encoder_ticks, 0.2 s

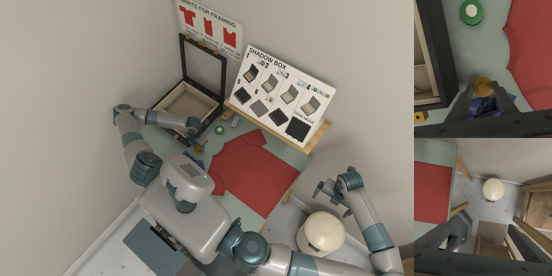R joints 79 69 -77 123 -92 95 -127, 480 -376 279, 0 0 -100, 1 -100 0, 128. L joints 43 64 -73 123 59 -80 59, 421 343 52, 0 0 -100, -1 -100 0, 50. Torso joints 824. Base. Camera -76 -301 1565, 33 37 -87, 63 -77 -9
2950,2830,1175,3450,1006,3128,606,128,2536,2776,1222,3452,2721,1142,2714,50,824,0,0,2048

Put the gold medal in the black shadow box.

2949,2830,1175,3450,1006,3128,606,128,2578,2801,1252,3494,2781,1094,2716,40,824,0,0,2048
